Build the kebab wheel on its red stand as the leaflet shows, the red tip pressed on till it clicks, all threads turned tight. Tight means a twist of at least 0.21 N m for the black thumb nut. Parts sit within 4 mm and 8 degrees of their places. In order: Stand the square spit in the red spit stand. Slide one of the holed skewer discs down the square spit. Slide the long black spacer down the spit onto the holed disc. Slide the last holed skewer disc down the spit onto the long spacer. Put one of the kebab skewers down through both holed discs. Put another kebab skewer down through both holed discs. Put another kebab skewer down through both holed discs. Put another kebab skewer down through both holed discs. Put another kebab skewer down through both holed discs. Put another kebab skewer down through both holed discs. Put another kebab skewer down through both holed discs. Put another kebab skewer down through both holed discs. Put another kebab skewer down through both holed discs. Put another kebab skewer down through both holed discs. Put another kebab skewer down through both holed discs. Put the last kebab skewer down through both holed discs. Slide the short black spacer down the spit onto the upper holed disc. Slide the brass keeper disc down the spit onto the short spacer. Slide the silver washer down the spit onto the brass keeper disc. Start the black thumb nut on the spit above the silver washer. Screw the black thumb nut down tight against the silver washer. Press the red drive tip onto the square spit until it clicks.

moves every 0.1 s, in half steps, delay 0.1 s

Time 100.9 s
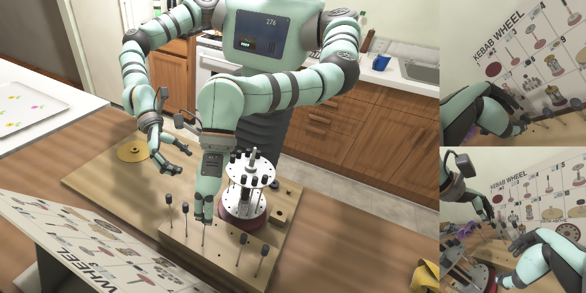C538 R485598357587543476466518408041t513513605i518566605m503566605e436562459 L500592318500600500506500600022t512478605i518444605m503443606e568546377

L502520504t500494500i500504500m500506500
L502514504t500494500i500505500m500506500
L503506502t500495500i500505500m500506500
Lt500495500i500505500m500506500
Lt500498499i500501500m500502499
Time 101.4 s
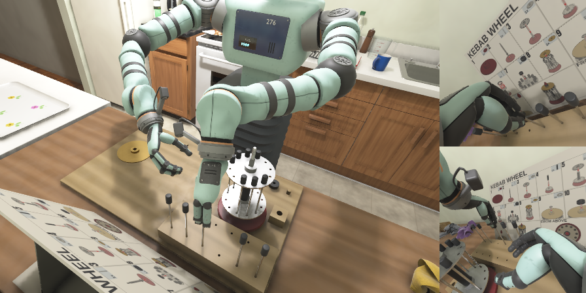C538 R485598357587543476466518408041t513513605i518566605m503566605e436562459 L499597318500600499507500600008t513471605i518449605m503451606e568548377

Lt500496498i500501499
hold
L502494504
L502480504
L502464504
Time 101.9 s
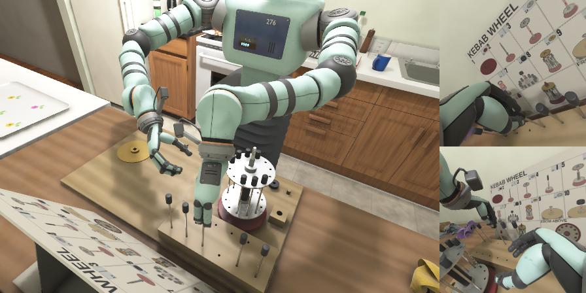C538 R485598357587543476466518408041t513513605i518566605m503566605e436562459 L500597318500600500507500600007t513470604i518450605m503451606e568548377

L502446504
L502430504
L502424504
L502420504
L507410510500498500500
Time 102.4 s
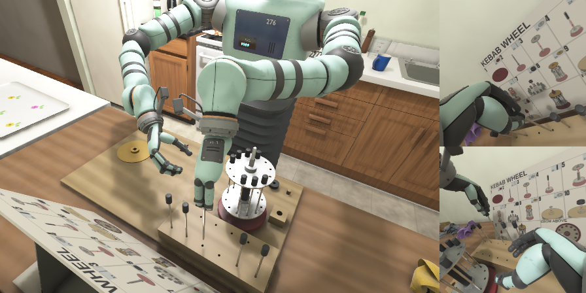C538 R485598357587543476466518408041t513513605i518566605m503566605e436562459 L500582318500600499507501600007t513470604i518450605m503451606e569542376

L513402520500494500500
L522406537500488500500e518450496
L535416554500484500500
L546428565500480500500
L554442571501476498500
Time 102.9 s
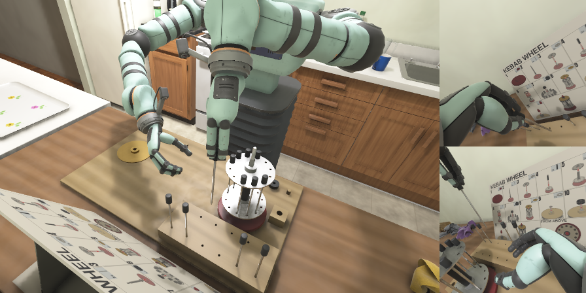C538 R485598357587543476466518408041t513513605i518566605m503566605e436562459 L504559325500600499499501600007t513470604i518450605m503451606e574529375

L569460565501472498500
L583478555503470500500
L594494541503470500500
L596508529503472500500
L573524520504478498500
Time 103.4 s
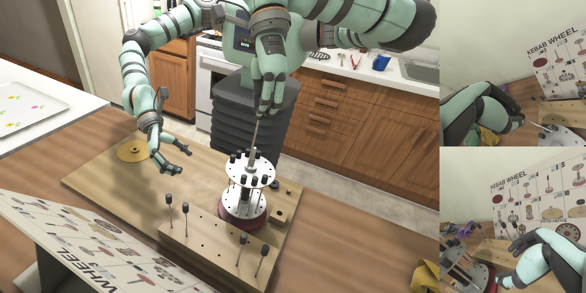C538 R485598357587543476466518408041t513513605i518566605m503566605e436562459 L524550340499600498475501597007t513470604i518450605m503451606e592518374

L543532513502486497500
L518526506501494498500
L505514504
hold
hold
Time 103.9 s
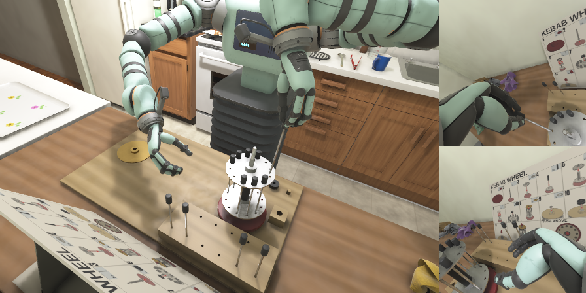C538 R485598357587543476466518408041t513513605i518566605m503566605e436562459 L535556342500600499464501593007t513470604i518450605m503451606e601518374

hold
hold
hold
L500500503497500498500
L499504504495500496500
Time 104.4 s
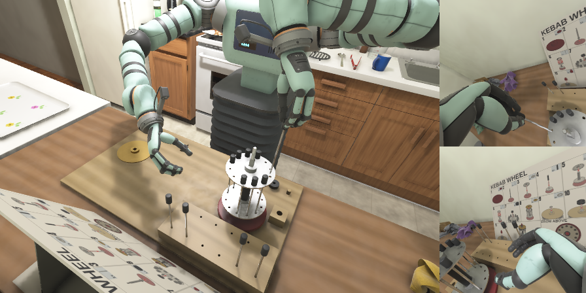C538 R485598357587543476466518408041t513513605i518566605m503566605e436562459 L535556342500600499464501593007t513470604i518450605m503451606e601518374

L499510504
L499514504
L500508503
hold
L502498504
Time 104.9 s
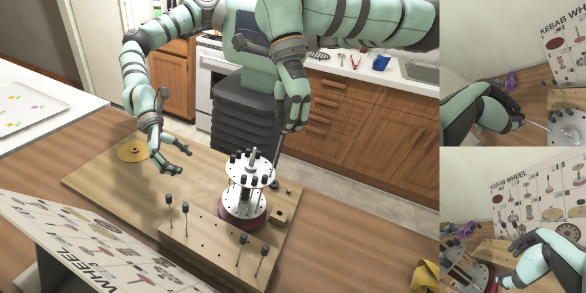C538 R485598357587543476466518408041t513513605i518566605m503566605e436562459 L535559342502600497464503593007t513470604i518450605m503451606e600519374

hold
L500502503497500500500
L498524503495500496500
L495552506493500492500
L496574505e487550490
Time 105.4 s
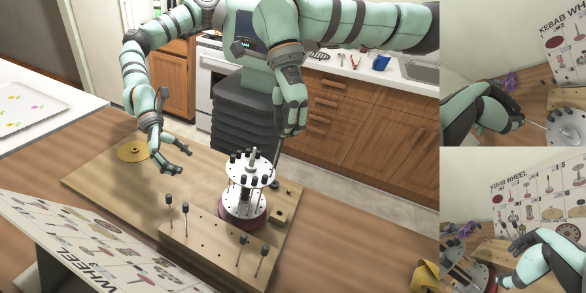C538 R485598357587543476466518408041t513513605i518566605m503566605e436562459 L534564343503600495464506593007t513470604i518450605m503451606e600520374

L498584503e494560491
L502576501e495554494
L502556504
L502532504
hold
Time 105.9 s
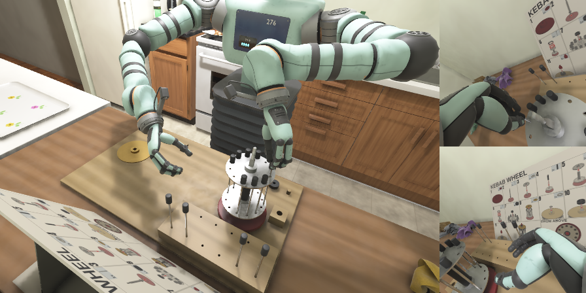C538 R485598357587543476466518408041t513513605i518566605m503566605e436562459 L534583343505600494464508593007t513470604i518450605m503451606e598532372

hold
hold
L500500503496500495500
L500504503493500490500
hold
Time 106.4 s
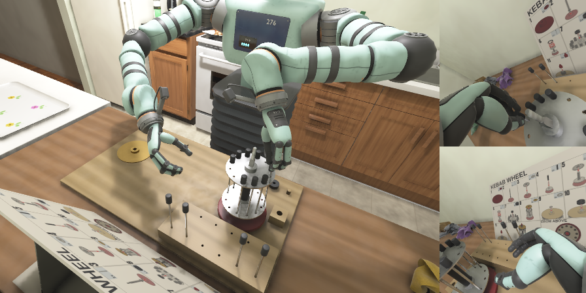C538 R485598357587543476466518408041t513513605i518566605m503566605e436562459 L534584343507599492465510593007t513470604i518450605m503451606e598533372

hold
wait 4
L500498503
hold
hold
hold
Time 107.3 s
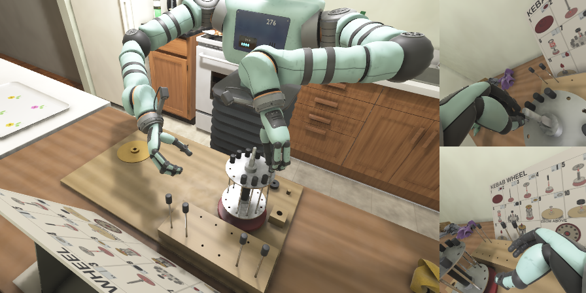C538 R485598357587543476466518408041t513513605i518566605m503566605e436562459 L534585343509599491465512593007t513470604i518450605m503451606e596533372

L503494502503500502500
L503492502505500504500
L502494501503500502500
hold
hold
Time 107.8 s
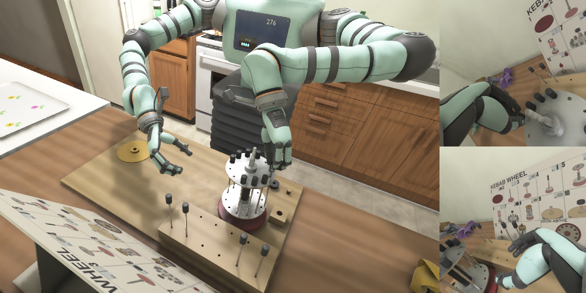C538 R485598357587543476466518408041t513513605i518566605m503566605e436562459 L535584343508599493465509593007t513470604i518450605m503451606e597533372

hold
hold
L500500503500500503500
L503504502
L503514502
L500524503
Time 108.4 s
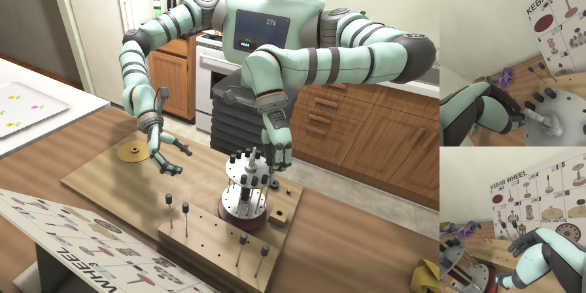C538 R485598357587543476466518408041t513513605i518566605m503566605e436562459 L535585343506600493464509593007t513470604i518450605m503451606e598533372

L500518503
hold
hold
hold
L500494503
L500490503
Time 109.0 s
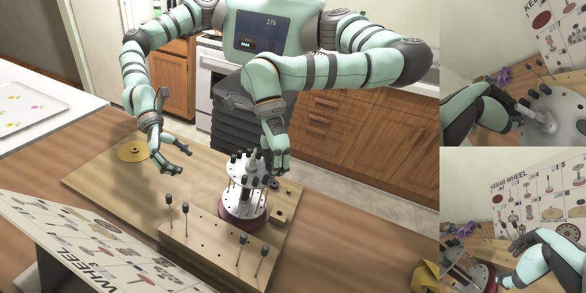C538 R485598357587543476466518408041t513513605i518566605m503566605e436562459 L535588343506600493464508593007t512470604i518449605m503452606e598535372

hold
hold
hold
hold
L503494500494500505500
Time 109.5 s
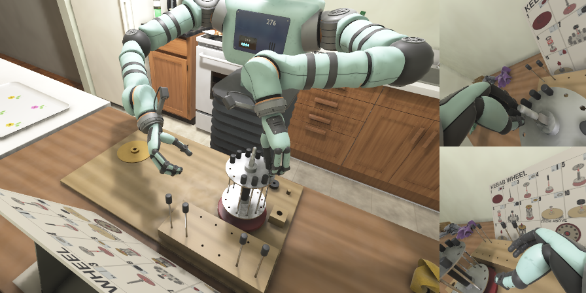C538 R485598357587543476466518408041t513513605i518566605m503566605e436562459 L535588343506600493464509593007t512470604i518449605m503452606e598535372

L504492498487500510500
L503494500490500507500
hold
hold
hold
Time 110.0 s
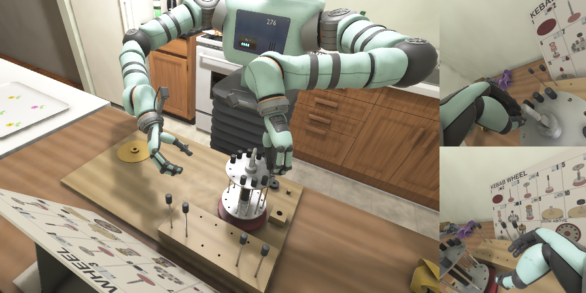C538 R485598357587543476466518408041t513513605i518566605m503566605e436562459 L535587342502599487464513592007t512470604i518449605m503452606e600536372

hold
L500500500505500496500
L500502497511500496500
hold
L500498500
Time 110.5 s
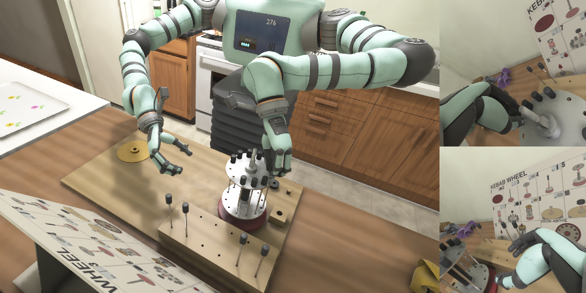C538 R485598357587543476466518408041t513513605i518566605m503566605e436562459 L535588341504600492464509593007t512470604i518449605m503452606e599536372

hold
L500496503
hold
L502494501502500504500
L501492498504500505500
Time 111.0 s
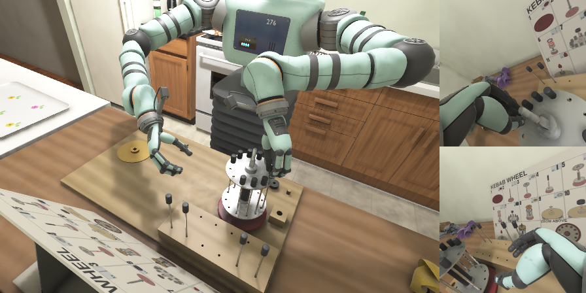C538 R485598357587543476466518408041t513513605i518566605m503566605e436562459 L535588341503600492464509593007t512470604i518449605m503452606e599536372

L501494498502500504500
L502494501500500503500
hold
L500496503
hold
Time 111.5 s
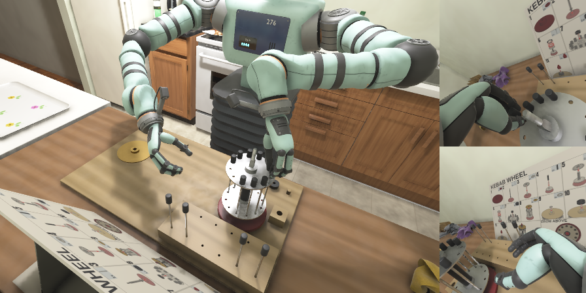C538 R485598357587543476466518408041t513513605i518566605m503566605e436562459 L535587341501600494464506593007t512470604i518449605m503452606e600536372

L500498503493500500500
L501500506488500499500
L501500506487500498500
L500498503488500499500
L500498503
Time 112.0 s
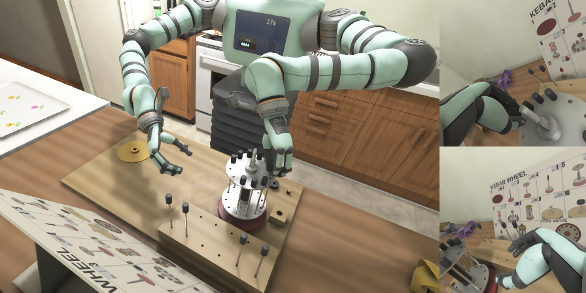C538 R485598357587543476466518408041t513513605i518566605m503566605e436562459 L535588341501599486464514592007t512470604i518449605m503452606e600536372

hold
hold
hold
L502496501498500503500
L502494501498500506500
hold
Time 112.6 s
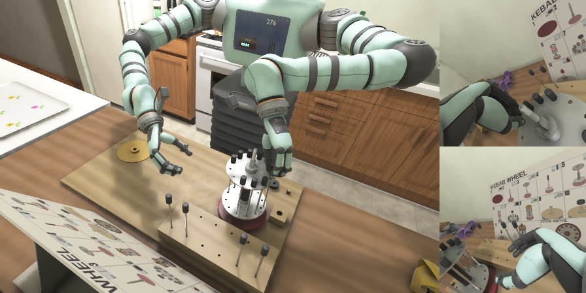C538 R485598357587543476466518408041t513513605i518566605m503566605e436562459 L535588341501599484464515592007t512470604i518449605m503452606e600536372

hold
hold
L503500502497500508500
L504502501493500512500
L504502501496500509500
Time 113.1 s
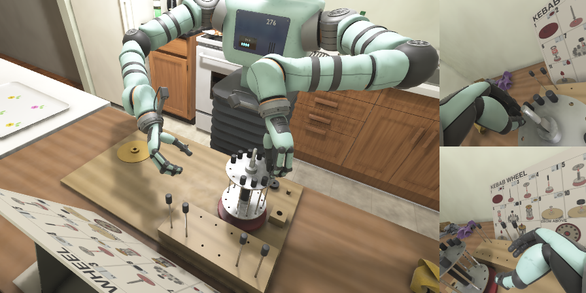C538 R485598357587543476466518408041t513513605i518566605m503566605e436562459 L535587341497598483463515592007t512470604i518449605m503452606e602537372

hold
hold
hold
hold
hold
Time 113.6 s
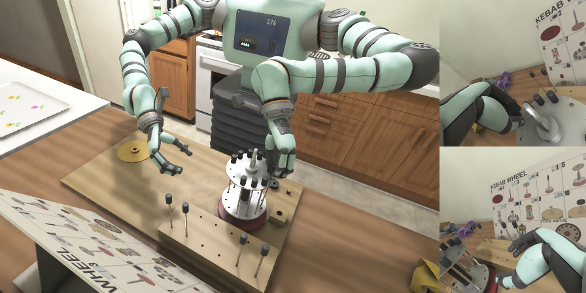C538 R485598357587543476466518408041t513513605i518566605m503566605e436562459 L535588340493598481463515592007t512470604i518449605m503452606e604538372

hold
L499496502
hold
hold
hold
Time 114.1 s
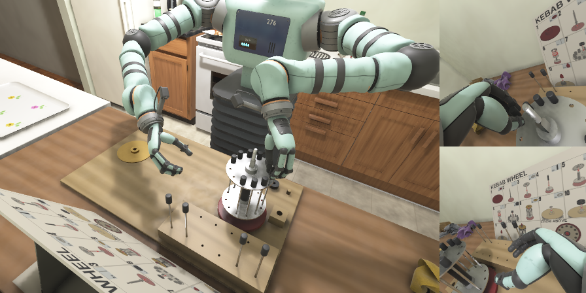C538 R485598357587543476466518408041t513513605i518566605m503566605e436562459 L535588340493598481463515592007t512470604i518449605m503452606e603538372

L500494503493500500500
L499492504488500499500
L499492504491500498500
hold
hold
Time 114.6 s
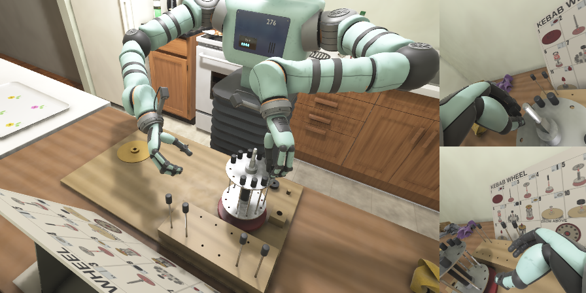C538 R485598357587543476466518408041t513513605i518566605m503566605e436562459 L535587341493597476463520591007t512470604i518449605m503452606e603537372

hold
L502500504495500504500
L502502507492500507500
hold
hold
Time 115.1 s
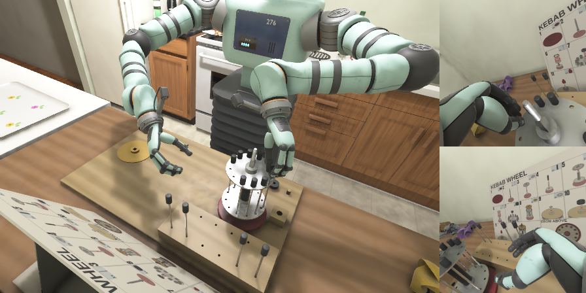C538 R485598357587543476466518408041t513513605i518566605m503566605e436562459 L535588341491596473462522590007t512470604i518449605m503452606e603538372

hold
L499494504502498501500
L499492504504498501500
hold
hold
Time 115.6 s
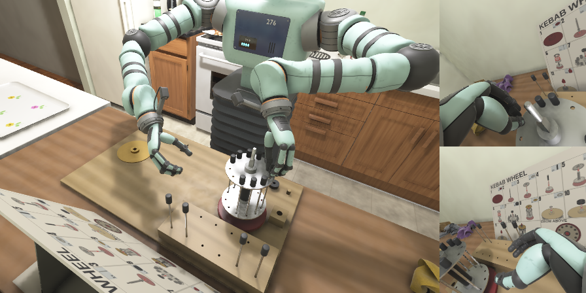C538 R485598357587543476466518408041t513513605i518566605m503566605e436562459 L535587341490596475462520590007t512470604i518449605m503452606e603538372

hold
L499498504502500497500
L498498506504500495500
L498498506502500497500
hold
